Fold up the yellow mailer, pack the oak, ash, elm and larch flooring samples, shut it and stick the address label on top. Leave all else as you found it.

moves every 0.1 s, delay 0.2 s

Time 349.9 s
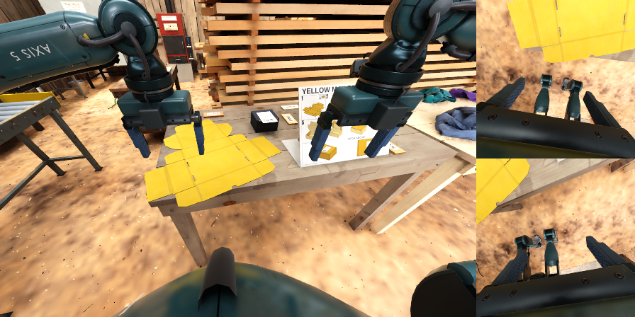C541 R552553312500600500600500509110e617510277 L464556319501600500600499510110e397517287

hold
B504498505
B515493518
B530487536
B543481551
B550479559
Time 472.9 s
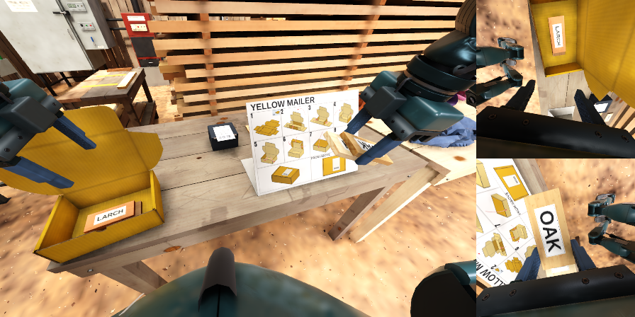C541 R557551315484597520509521403054e626521266 L427549303512597522490479597074e368529247

B496506500
hold
hold
B500501502
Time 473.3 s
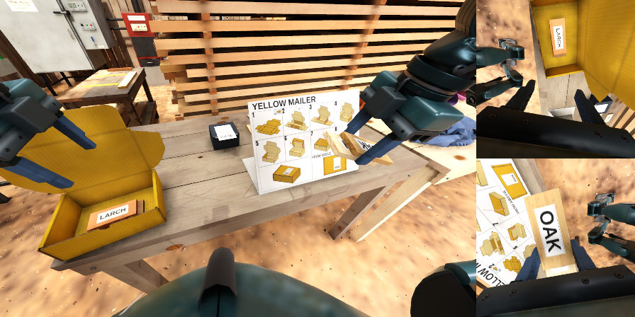C541 R557551315484597520509521403054e627522266 L427549303512597522490479597074e368529247

B500502505
B501504508
B501505510
B501506512
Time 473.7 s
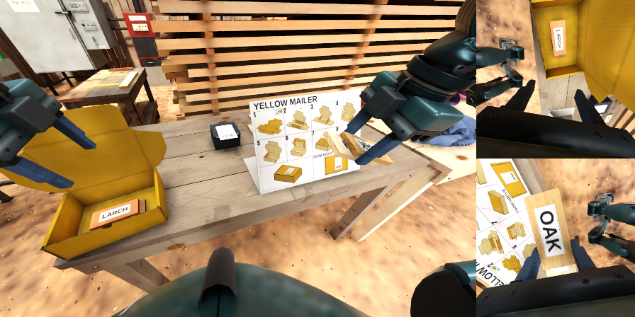C541 R557551315484597520509521403054e626522267 L427549303512597522490479597074e367529247

B501506513
B502507515
B502508516
B501508517
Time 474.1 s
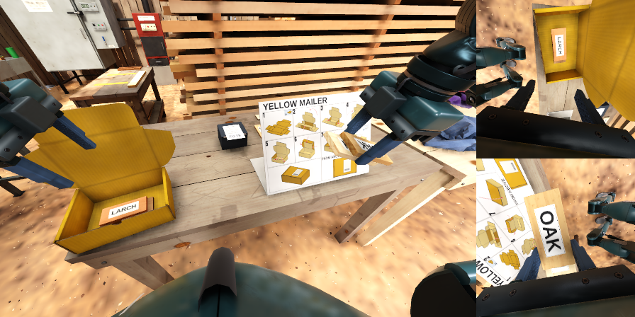C541 R557551315484597520509521403054e626522267 L427549303512597522490479597074e367529247

B501508517
B502508517
B502508517
B501508516
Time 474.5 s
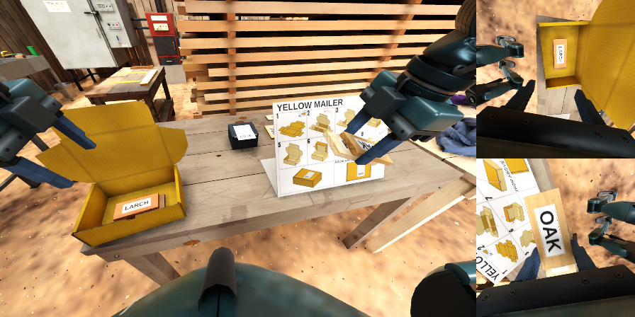C541 R557551315484597520509521403054e626521267 L427549303512597522490479597074e367529247

B501507515
B501506513
B501505511
B501504509
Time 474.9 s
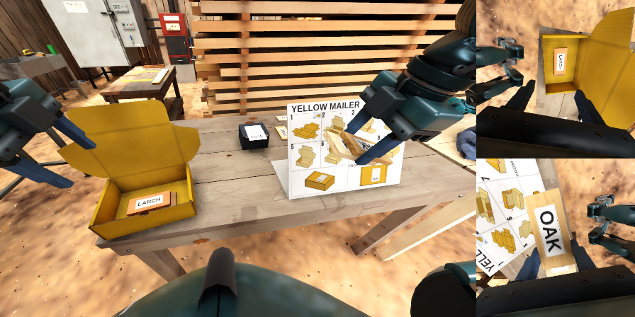C541 R557551315484597520509521403054e626521267 L427549303512597522490479597074e367529247

B501503507
B501502505
hold
B500501501
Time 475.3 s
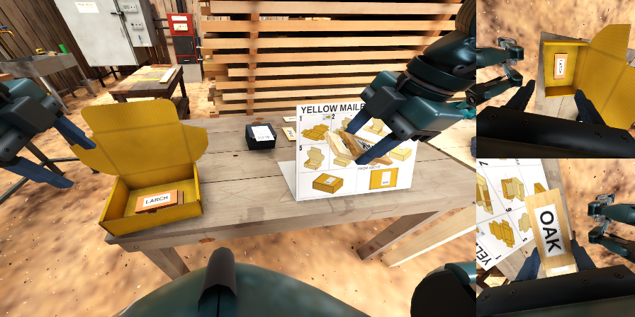C541 R557551315484597520509521403054e626521267 L427549303512597522490479597074e368529247

B500502503
B500503506
B501504509
B501505512
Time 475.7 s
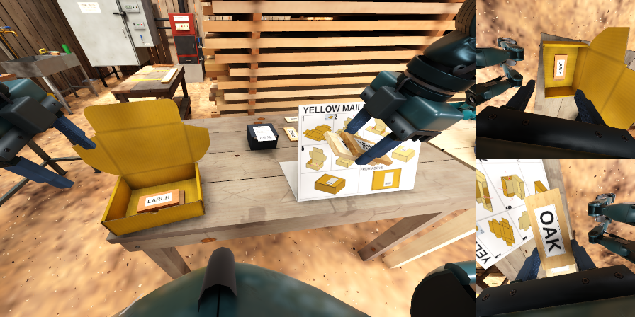C541 R557551315484597520509521403054e627522266 L427549303512597522490479597074e368529247

B502507514
B502508515
B502508516
B501508517
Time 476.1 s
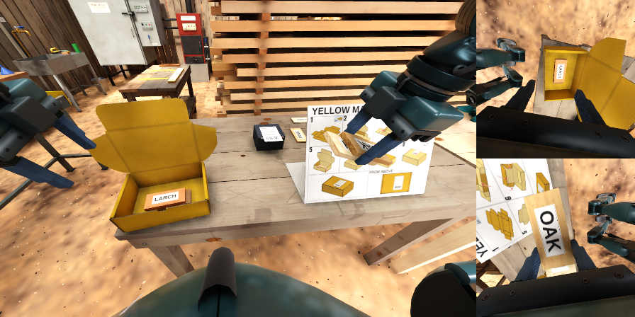C541 R557551315484597520509521403054e627522266 L427549303512597522490479597074e368529247

B501508517
B501508517
B502507516
B502507515
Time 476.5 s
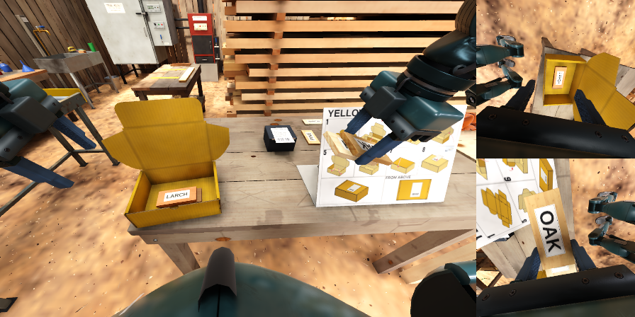C541 R557551315484597520509521403054e626521267 L427549303512597522490479597074e367529247

B501507514
B501506512
B501504510
B501503507
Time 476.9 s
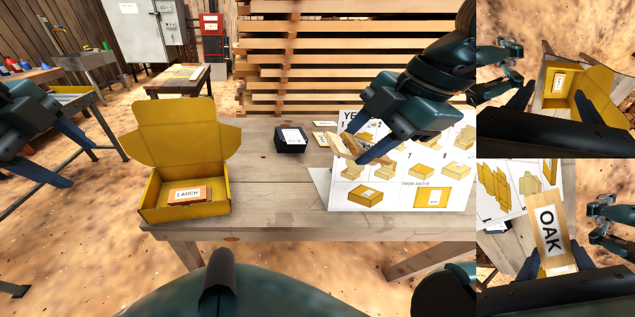C541 R557551315484597520509521403054e627521266 L427549303512597522490479597074e368529247

B500502505
hold
B500501502
B501502503
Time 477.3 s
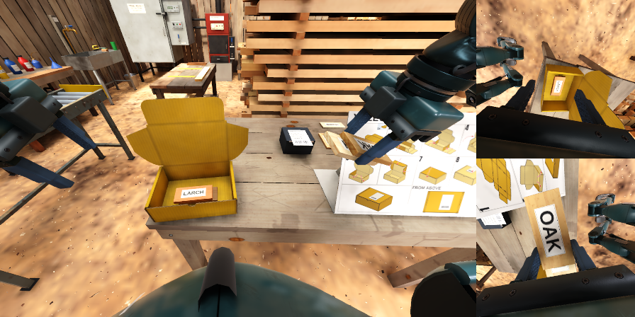C541 R557551315484597520509521403054e627521266 L427549303512597522490479597074e368529247

hold
hold
hold
hold
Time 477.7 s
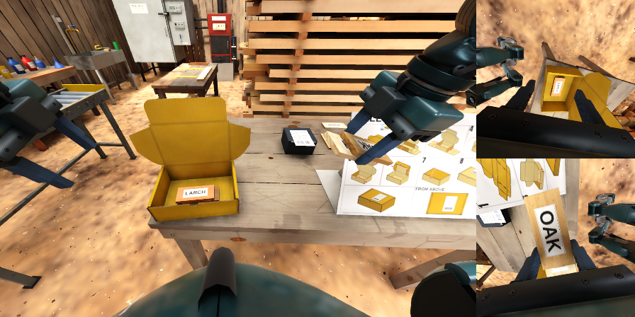C541 R557551315484597520509521403054e627521266 L427549303512597522490479597074e368529247

hold
R478509504499500497500 L506494512502514500500
R457518507498500494500 L512488524504527501460
R446523510497500492500 L514487531505533501460
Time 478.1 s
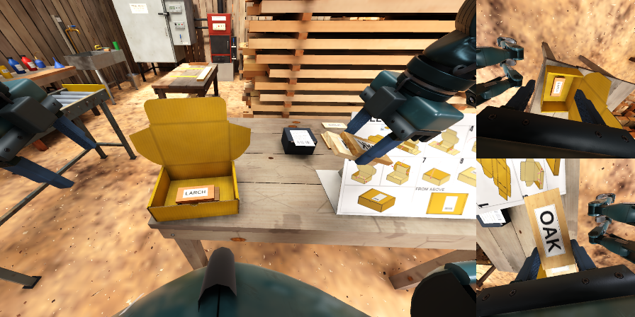C541 R554552315485597519509521403054e625520269 L427548304513597522497478598074e368529249

R445522510497501493500e453470548 L514486531505533501460
R445521508497501494500e447474546 L515485529505533501460
R446521509497500494500e443480542 L514485529505534501460
R446522509497500494500 L514486529506534501460
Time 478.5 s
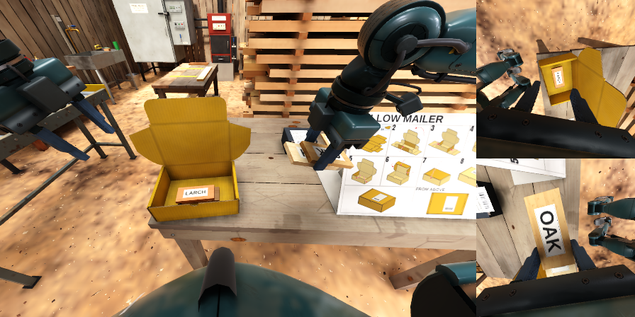C541 R534560318495599515511516402054e605507289 L433543315521596520538473589048e373526261

R447522509498501493500 L514486529506533501466
R446521509498501493500 L514485528505533500500
R446521509497500493500 L514485528505533499500e522492527
R446521509497500494500 L514486528505533498500e524492526
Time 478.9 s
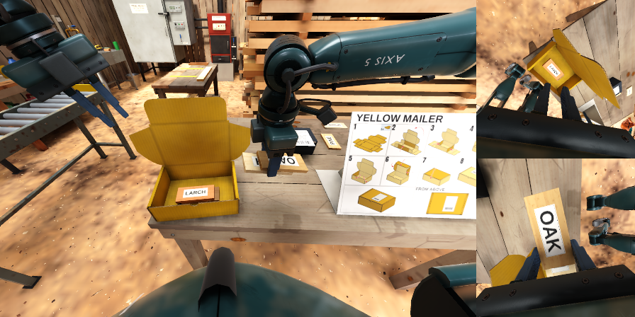C541 R512569322506599511511511401054e578504304 L439537328529595515575468558012e381524273

R446521509497500494500 L514488530505531498500e528493528
R446522509497500493500 L512493538503522499500e533493529
R447522510498501493500 L510499544502512499500e534492526
R449526509498501494500 L505502530
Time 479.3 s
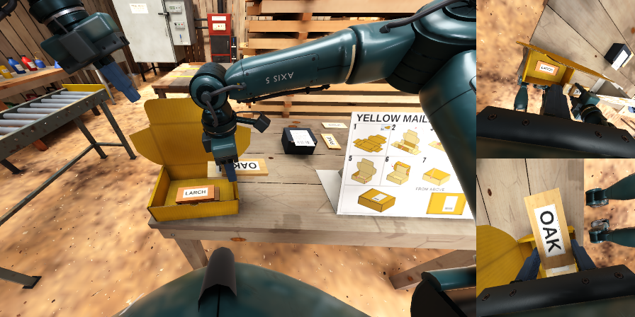C541 R489579325516598506512505401054e549509310 L445531340537593506591463517000e393521285

R455531508498500494500 L501501511
R471543504 L499500501
R487550502500500499500 L500500500
R498540502
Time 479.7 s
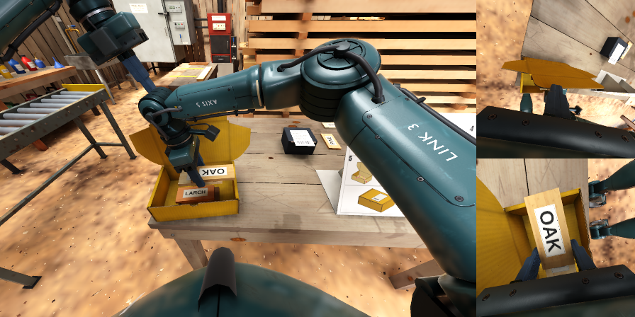C541 R469593329526597503512500401054e526523308 L447532350538593504592462511000e399520289

R500523501
R499511500
R500506500500500500520
R500503501
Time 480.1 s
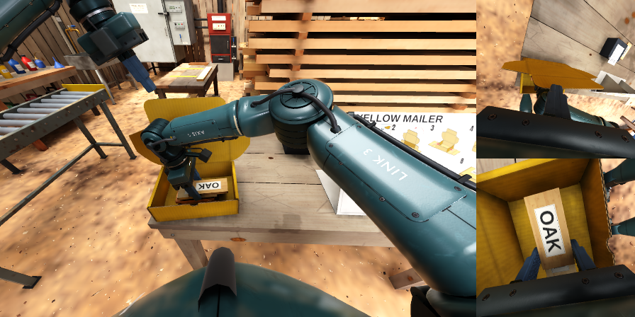C541 R468606329526597503512500401054e523530309 L447532350537593505592462511000e398520289

hold
hold
hold
hold
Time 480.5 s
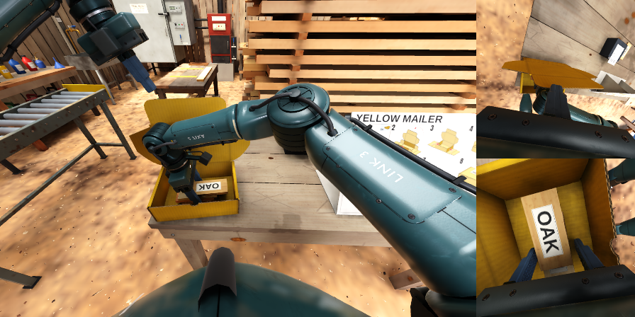C541 R468607329526597503512500401074e523530309 L447532350537593505592462511000e398520289

R500499500
R500496500
R500488500
R501467499
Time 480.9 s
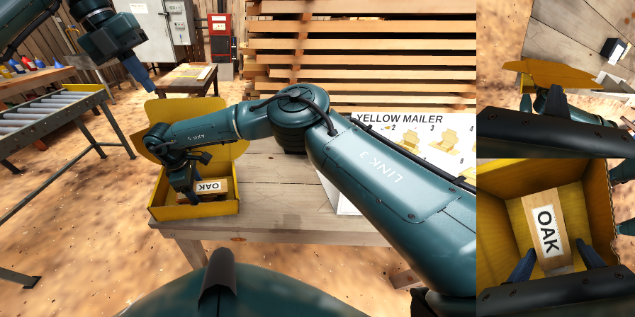C541 R468606329526597503512500401074e523530309 L447532350537593505592462511000e398520289

R503448499500498500460
R510443498501489503460e524461499
R519447496503478506460e540458501
R526453494504470508460e553462501
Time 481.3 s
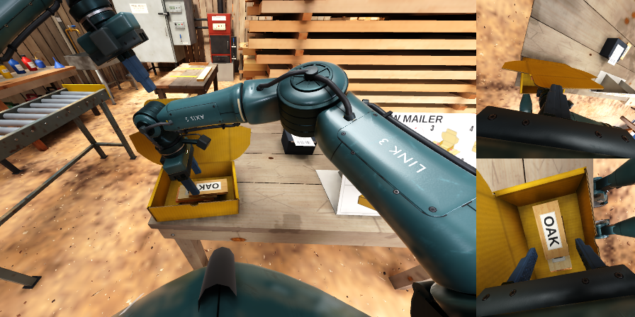C541 R470588329524597505518501402063e528518308 L447532350538593505592462511000e398520289

R528456493505466509460
R529457493505464509460
R527458495504463509464
R520459505502463510500
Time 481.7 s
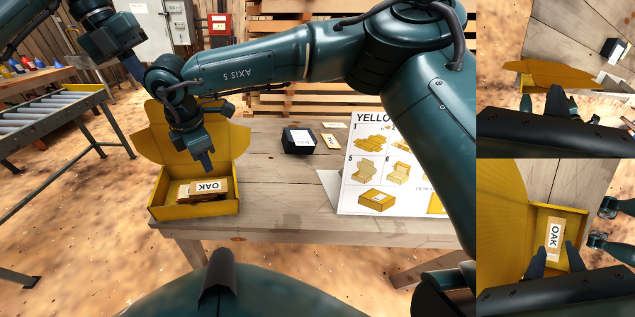C541 R483566326502598521565514426023e553505308 L447532350538593505592462511000e398520289

R512458515500464510500
R505458524498464510500
R501458530497464510500
R500458532497463510500e500510505
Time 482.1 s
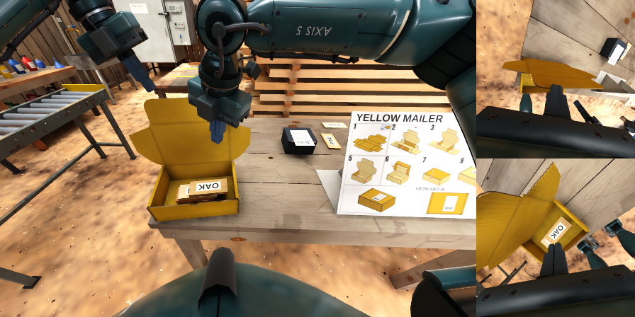C541 R487550331480597516589525462000e571506308 L447532350538593505592462511000e398520289

R499460533497465509500
R493472538498474507500
R487488544499485504500
R489498533500492502500
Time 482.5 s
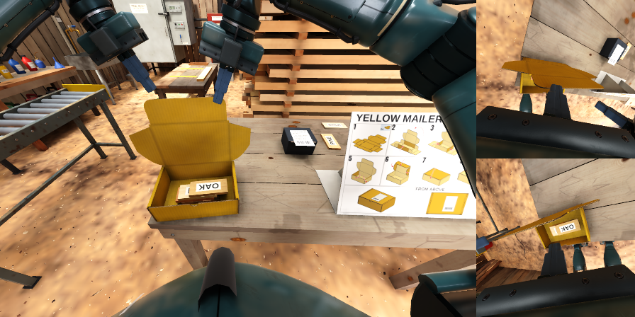C541 R485534348463593497593537507000e566510310 L447532350537593505592462511000e398520289

R495501514
hold
R500500500
hold
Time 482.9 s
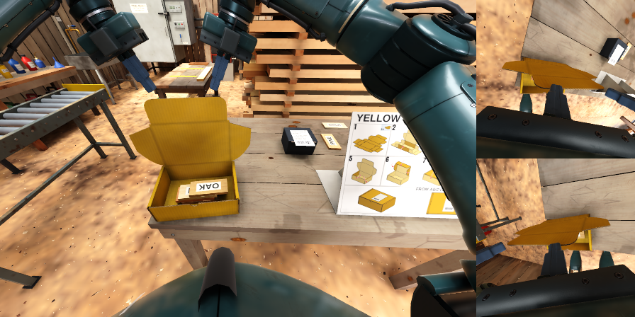C541 R483534354462592495592538511000e557511311 L447532350537593505592462511000e398520289

hold
R500505499 L502504498
R501512498 L504510495
R502513499 L503511495
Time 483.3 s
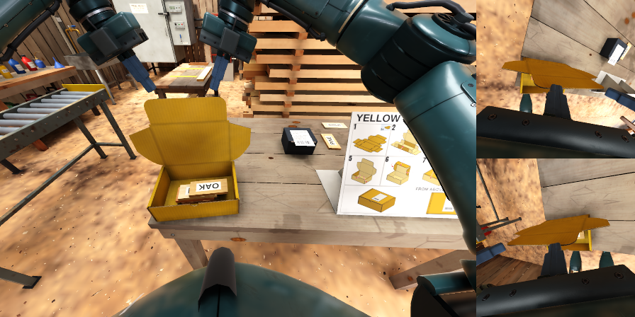C541 R483535354463593495592538511000e557511311 L447533350537593505592462511000e398520289

R501509499 L501508497
R501505491 L501505490
R502507480 L502505480
R503510474 L503508474
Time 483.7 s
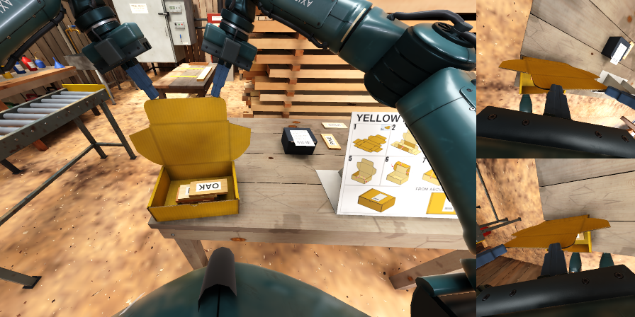C541 R484537352462593496592538511000e560513312 L448536347537593505592462511000e395523288

R503514474 L503512474
R503521478 L503519478
R503528482e518508499 L502526481
R502534487 L502532486
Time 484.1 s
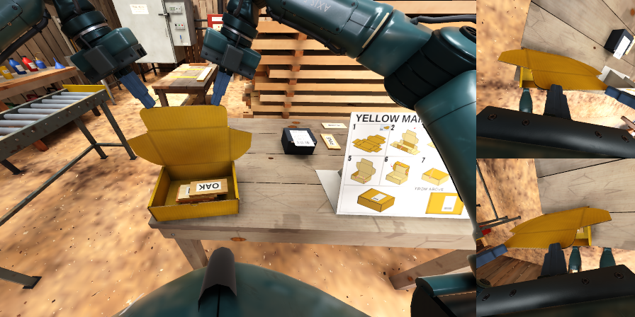C541 R485540342461592496591539512000e569515312 L449538337538592506592462511000e388526283

R502531489 L502529488499501500500
R502528490 L501526490
R501529495 L500527494
R500530501 L500528500
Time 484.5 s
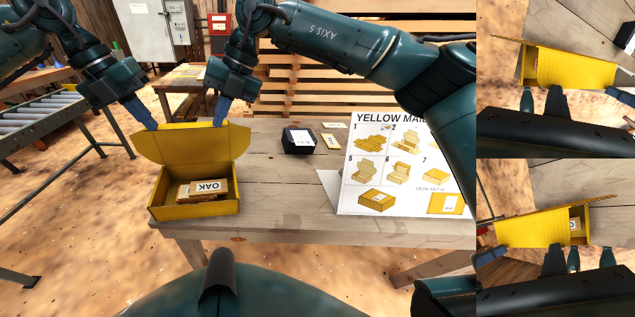C541 R486553335462592495592538511000e575519312 L450551331537593505592462510000e383532279

R500529505 L499527504
R507521496 L495518494
R517509480 L488507477
R531502481 L475500474
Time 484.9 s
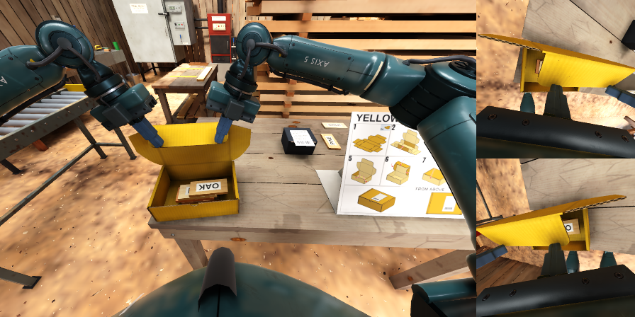C541 R488563334462592495592538511000e577524312 L448561329537593505592462511000e381537276

R543501495e537502485 L461500485e480500469
R547504513e535504484 L453503502e485500475
R545503522 L452504512e492501485
R540504529 L454504520e497502494
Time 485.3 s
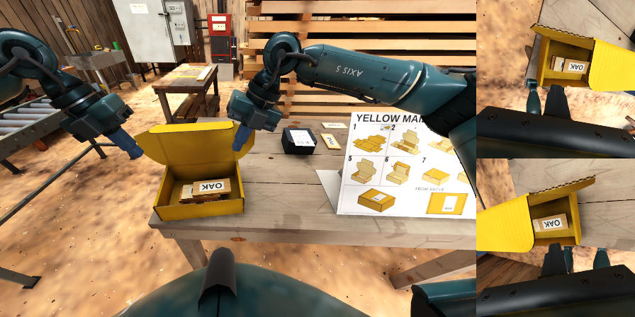C541 R502563333462592496592538511000e592525307 L435561324538593505592462510000e373537264

R535505535 L457504526
R521508540 L470508535
R502510544 L488511542
R494509533 L499510534500500501500
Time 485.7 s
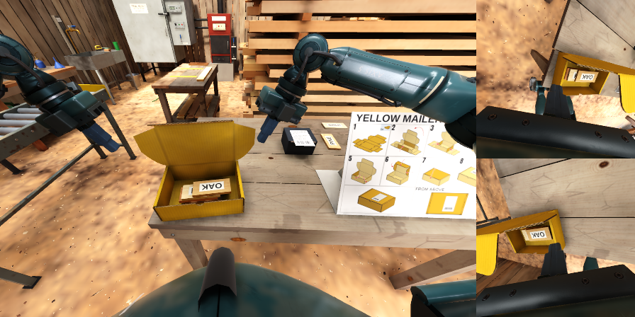C541 R517566347462592495592538511000e596529305 L417563335538592505592462511000e374538265

R495505515 L501505516
hold
R500499499501501500500
R500500501 L501500501
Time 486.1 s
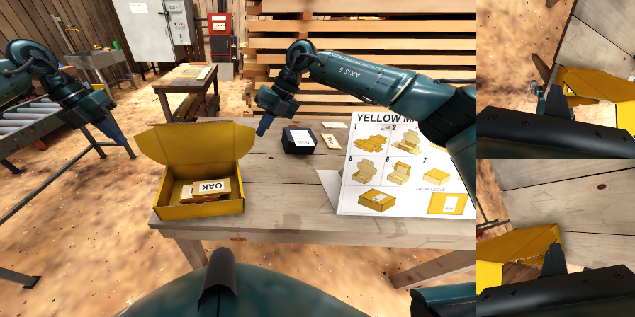C541 R515568355463593495592538511000e590530308 L417566343537593504592462510000e377539272

hold
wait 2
R499500500
hold
hold
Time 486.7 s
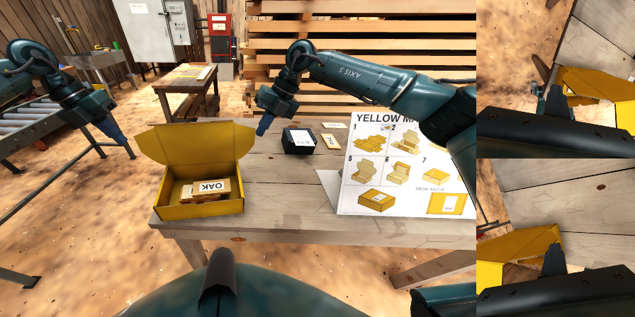C541 R515568355463593496592538511000e590530308 L417566343537593505592462511000e378539271

hold
R499501502 L511499503
R499501503500499500500 L520498505500499500500
R498501503 L518499504
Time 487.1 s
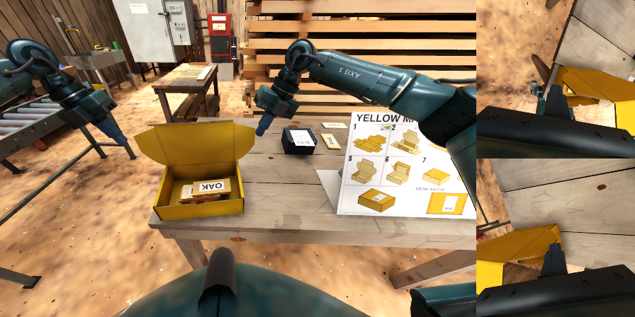C541 R514568356463593496592538511000e590530308 L420565344537593505592462511000e378539272

R497500500 L508500500
R496500492 L505500493
R496500485 L507500487
R494500479 L511501481
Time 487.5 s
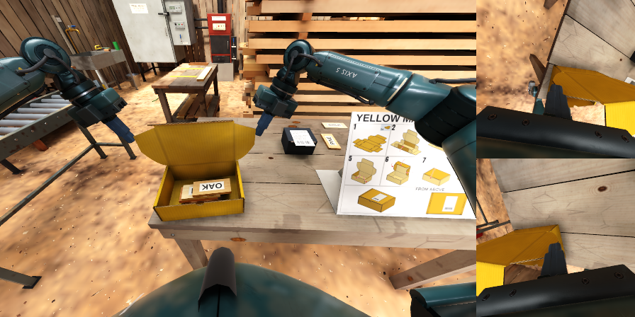C541 R514568355463593495592537511000e590530308 L423565344537593505592463512000e379539273

R491500475 L514501478
R487500474 L518501478
R484501476 L521501481
R481501480 L523501484
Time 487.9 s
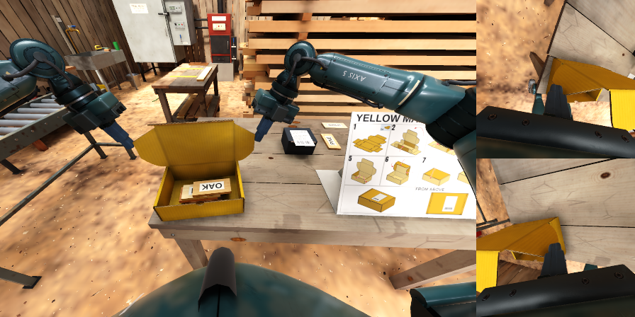C541 R512568346463593496592537511000e593530307 L428565335536593505592463512000e376539269

R479501483 L524501488e501498501
R477501487 L526501493e504496506
R479501491500501501500e488494505 L523501496500499498500
R496500496499506505500 L505500497501494495500
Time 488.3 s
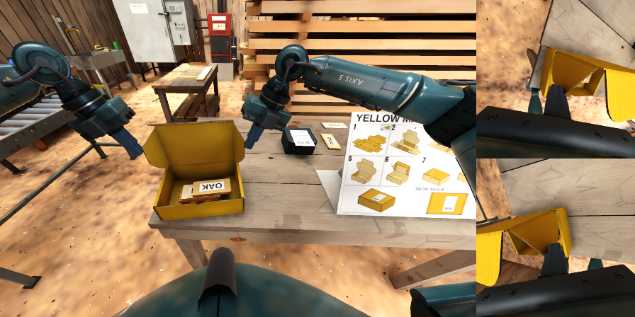C541 R502569338463593496592538511000e590529308 L439565330537593505592463512000e376539269

R517499501499511508500 L483499497501489491500
R532497507500510508500 L468498499501490492500
R534497513500506505500 L464497505501494495500
R522496526 L472496520
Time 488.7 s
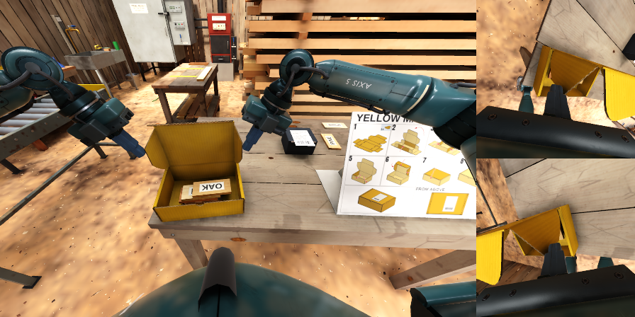C541 R508568339455589500589545501000e598530304 L433565329544589511587455521000e372540262

R505495534 L487495532
R483495530 L509496533
R470496518500500500500 L525496525
R475497507 L522497513
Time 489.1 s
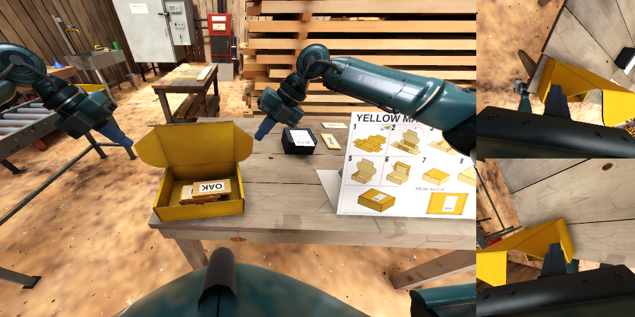C541 R511566351453588500588547499000e595531305 L428563340546588512585452523000e375540267

hold
hold
hold
hold
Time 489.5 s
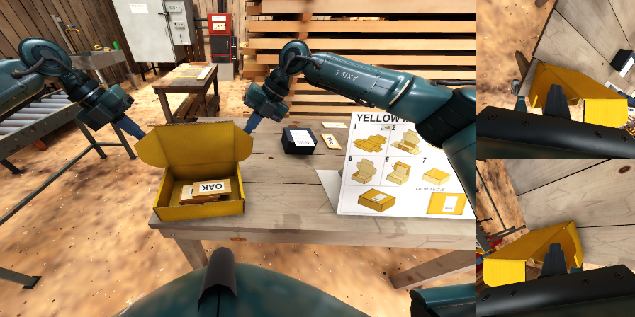C541 R505566352453588500588547499000e590530309 L433562343545588512585453523000e378540272

hold
hold
R501500500
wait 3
R494500499 L506500500
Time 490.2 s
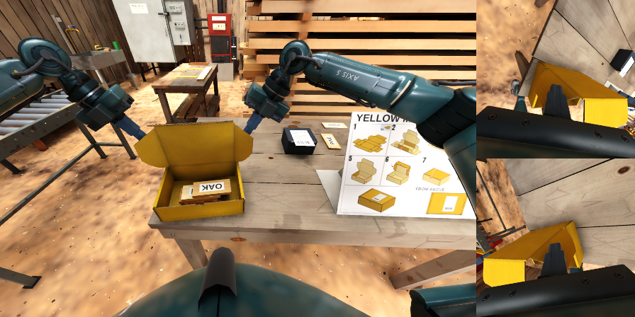C541 R505566352453588501588547499000e590530308 L433562343546588512585453523000e378540272

R489500497 L512500499
R487501496 L515500499
R487501496 L515500499
R486501495e492495503 L516500499
R486501494 L515501497
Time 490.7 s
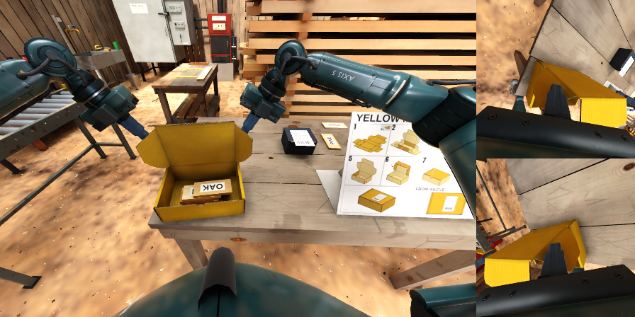C541 R500566351453588501588547499000e588530310 L438562343545588512585453523000e379540274

R491503484 L512503487
R495506474 L510506475
R496510468 L510510470
R497514468 L510513470e488502481
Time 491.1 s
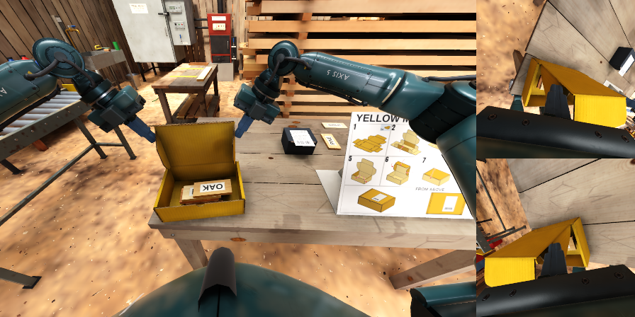C541 R499566348454589502589546498000e589529309 L441563339544589513586454523000e377540271

R497518469 L509516471
R496521470 L509519473
R496523473 L509522475
R496525475 L508524478
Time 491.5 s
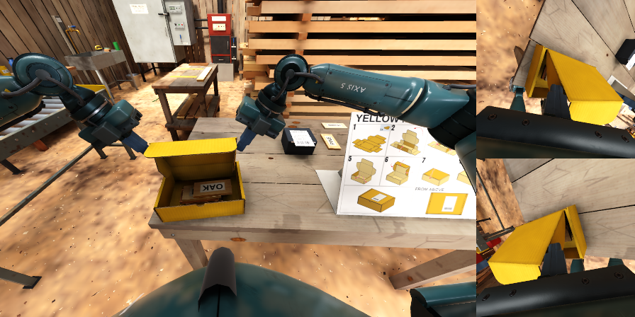C541 R500571336454589503589546499000e595531306 L443568327544589514586454523000e372541263

R496528478 L508526481
R496529481 L508527483
R496530484 L508528486
R499529487e504510498 L505527488
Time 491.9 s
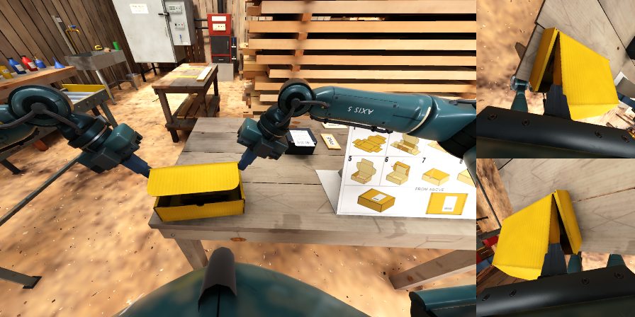C541 R501582326454589502589546499000e599535304 L444579318544589513586454524000e370544256

R510520493 L493517491
R520506496 L481504497500502498500
R519484486499495500500 L480487513500505499500
R509466472500491500500 L487474530499508500500e507493523
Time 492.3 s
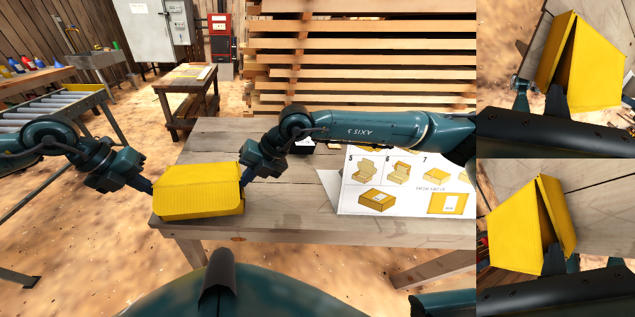C541 R504589323453588501588547499000e603537301 L442585314545588513585453523000e368545250

R497459465500490500500 L496470540499509500500
R486462465500492500500 L502475544500508500500
R470473471499495500500 L511488545500505500500
R456483478 L520498546501502501500
